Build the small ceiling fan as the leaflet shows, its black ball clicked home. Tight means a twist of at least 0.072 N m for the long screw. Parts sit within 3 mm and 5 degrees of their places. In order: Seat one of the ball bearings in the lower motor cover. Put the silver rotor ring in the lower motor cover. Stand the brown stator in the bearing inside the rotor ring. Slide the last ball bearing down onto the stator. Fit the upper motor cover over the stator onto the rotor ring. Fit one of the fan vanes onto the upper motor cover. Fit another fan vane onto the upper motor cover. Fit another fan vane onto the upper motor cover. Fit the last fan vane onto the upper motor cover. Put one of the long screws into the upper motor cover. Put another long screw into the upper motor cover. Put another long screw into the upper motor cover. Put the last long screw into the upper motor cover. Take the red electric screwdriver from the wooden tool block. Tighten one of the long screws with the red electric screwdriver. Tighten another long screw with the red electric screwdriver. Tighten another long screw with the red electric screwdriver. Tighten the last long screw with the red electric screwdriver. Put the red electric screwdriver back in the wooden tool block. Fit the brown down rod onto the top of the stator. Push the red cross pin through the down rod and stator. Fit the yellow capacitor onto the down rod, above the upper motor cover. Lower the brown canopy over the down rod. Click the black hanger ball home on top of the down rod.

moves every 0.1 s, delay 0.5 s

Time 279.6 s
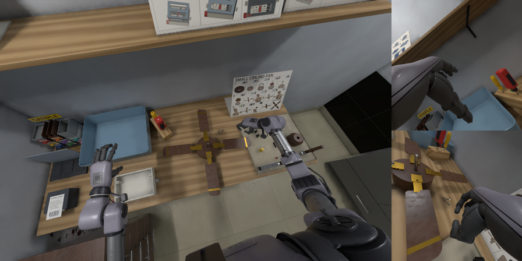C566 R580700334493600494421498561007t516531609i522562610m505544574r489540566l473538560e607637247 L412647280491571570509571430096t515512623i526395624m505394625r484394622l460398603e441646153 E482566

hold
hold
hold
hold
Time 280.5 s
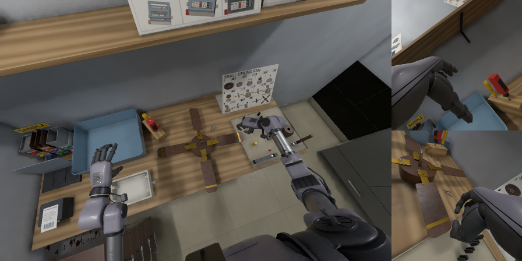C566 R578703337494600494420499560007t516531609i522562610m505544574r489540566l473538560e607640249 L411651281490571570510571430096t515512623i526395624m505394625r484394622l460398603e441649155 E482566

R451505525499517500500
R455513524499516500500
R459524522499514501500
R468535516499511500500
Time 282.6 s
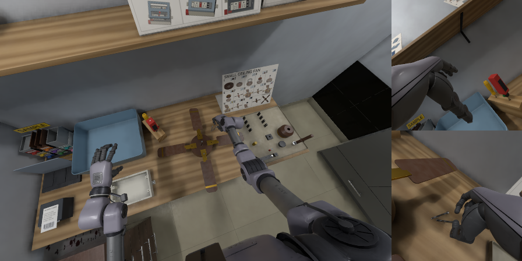C566 R538726358487599494456500590007t516531609i522562610m505544574r489540566l473538560e561646266 L411651281490571570510571430096t515512623i526395624m505394625r484394622l460398603e441649155 E482566

R500508500
hold
hold
hold
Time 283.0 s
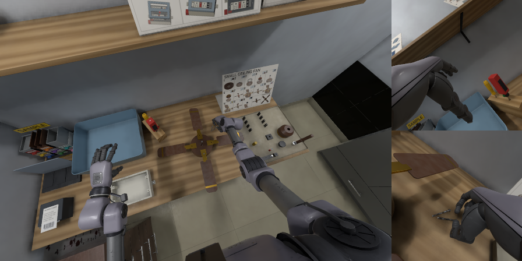C566 R538730358487599494456500590007t516531609i522562610m505544574r489540566l473538560e560645268 L411651281490571570510571430096t515512623i526395624m505394625r484394622l460398603e441649155 E482566

hold
R500501500
hold
R500501500
R500502500
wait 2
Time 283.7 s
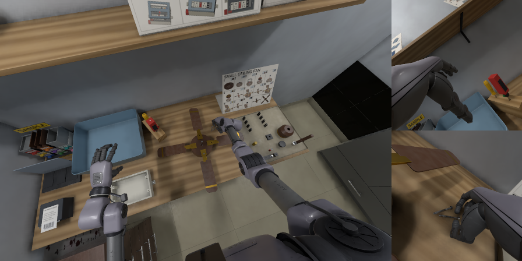C566 R539733358487599494456500590007t516531609i522562610m505544574r489540566l473538560e558643271 L411651281490571570510571430096t515512623i526395624m505394625r484394622l460398603e441649155 E482566

hold
Rt500503500i500496500
Rt500505500i500495500
Ri500495500
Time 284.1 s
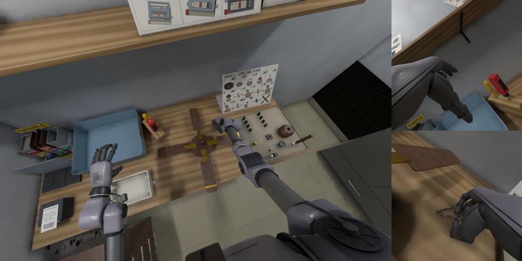C566 R539734358487599494456500590007t516531608i522562610m505544574r489540566l473538560e558642272 L411651281490571570510571430096t515512623i526395624m505394625r484394622l460398603e441649155 E482566

Ri499495500
R500501499t499502500i499495500
Rt499502500i499495500
Rt500503500i500496500
Rt500503501
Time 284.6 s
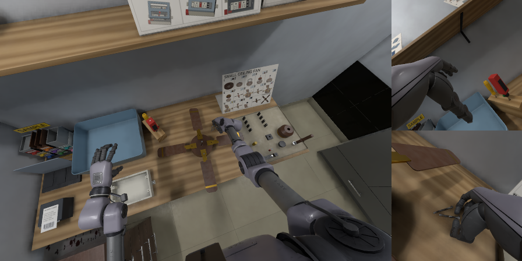C566 R539734358487599494456500590003t516533608i522559610m505544574r489540566l473538560e558642272 L411651281490571570510571430096t515512623i526395624m505394625r484394622l460398603e441649155 E482566

Rt500501499i500498498m500500499
Rt501503498i500496497m500500497r500500497l500500498
Rt501504497i500495496
Rm500500497r500500497l500500497
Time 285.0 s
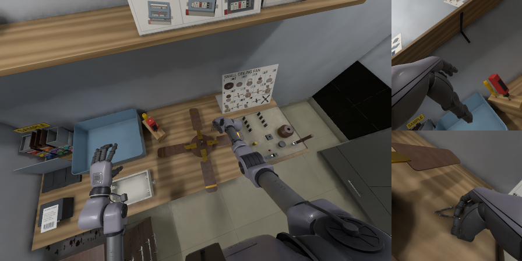C566 R539734358487599494456500590000t516537608i521553610m505544574r489540566l473538560e558643272 L411651281490571570510571430096t515512623i526395624m505394625r484394622l460398603e441649155 E482566

Ri500495498m500500497r500500497
R499501500m500500497l500500498
Rt501504499m500500497r500500497l500500498
Rm500500497r500500497l500500498
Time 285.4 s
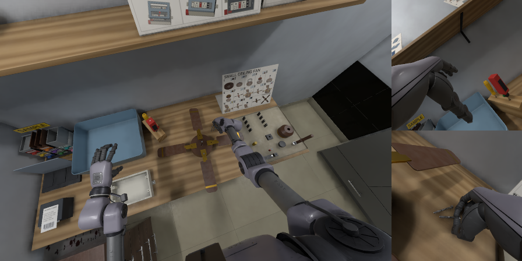C566 R539734357487599494456500590000t516538608i521551609m505544573r489540565l473538559e558643272 L411651281490571570510571430096t515512623i526395624m505394625r484394622l460398603e441649155 E482566

hold
R500502499m500500497r500501497l500501498
hold
Rm500500497l500501498
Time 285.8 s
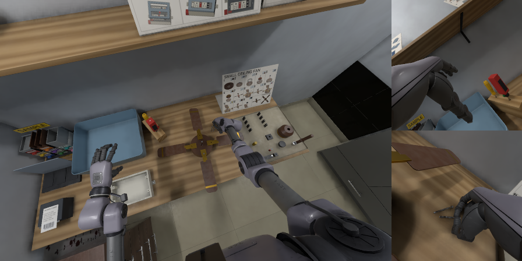C566 R538734358487599494456500590000t516538607i521550609m505544569r489540561l473538556e558642272 L411651281490571570510571430096t515512623i526395624m505394625r484394622l460398603e441649155 E482566

Rt501503499i500497498m500501498r500502499
hold
hold
R500497499i500498499m500500501r500500501l500501500
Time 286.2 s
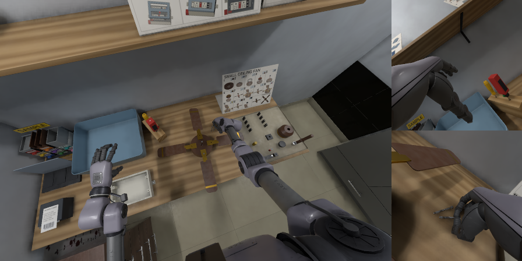C566 R538734358487599494456500590000t515538607i521550609m505544566r488541558l473538554e558642272 L411651281490571570510571430096t515512623i526395624m505394625r484394622l460398603e441649155 E482566

R500493499
R500492499m500499502r500499502l500500501
R500491501i500497499
R500491500t500502500i500499500m500500502
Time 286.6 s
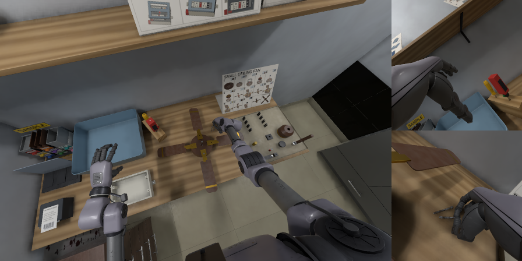C566 R538734358487599494456500590000t515538607i521550609m505545563r488543556l473539552e558642272 L411651281490571570510571430096t515512623i526395624m505394625r484394622l460398603e441649155 E482566

R500490500r500499501l500500501
R500491500t500502499m500500502r500499501
R500491501t501503499i500498499r500499502
R500491501500499500500
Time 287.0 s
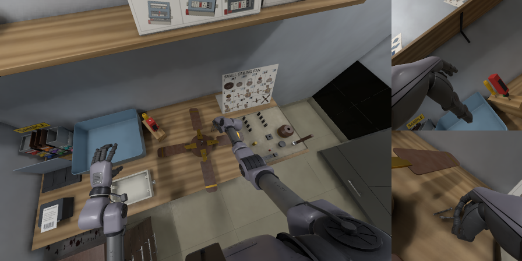C566 R538731357487599494456500590000t515538608i521550609m505544565r488542558l472539553e559644269 L411651281490571570510571430096t515512623i526395624m505394625r484394622l460398603e441649155 E482566

R501491500
R501491499
R500491500
hold
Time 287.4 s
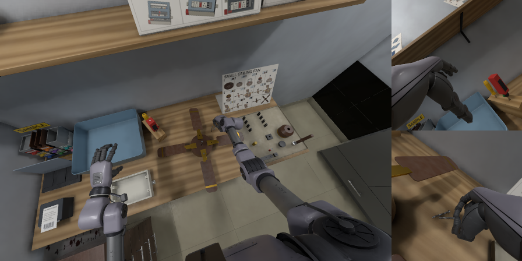C566 R538727358487599494456500590000t515538608i521550610m505544567r488541559l473539554e560646267 L411651281490571570510571430096t515512623i526395624m505394625r484394622l460398603e441649155 E482566

hold
R500500500
hold
R500498500
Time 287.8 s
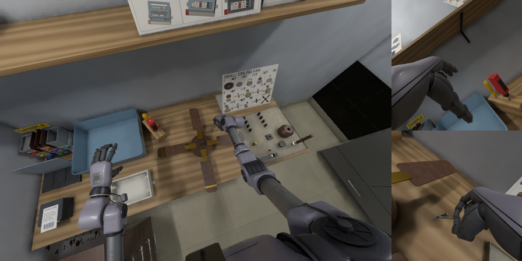C566 R538723357487599494455500589000t515539608i521550610m505544567r488541560l473539554e561647264 L411651281490571570510571430096t515512623i526395624m505394625r484394622l460398603e441649154 E482566

R501489498501499501500
R502479496503498502500
R504474492506495505500
R504473488509492508500i500497498
R506476486511491510500t501504498i500496498m500500499r500501499
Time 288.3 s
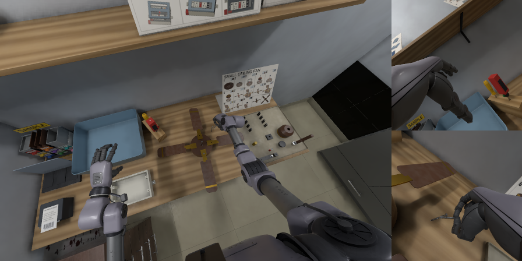C566 R538722358487599494455500589000t515539608i521550610m505544567r488541560l473539554e561647264 L411651281490571570510571430096t515512623i526395624m505394625r484394622l460398603e441649155 E482566

R506479485511491511500r500501498l500500499
R506481485512490511500m500500498
R505482486512490510500m500500499
R505483486511490511500
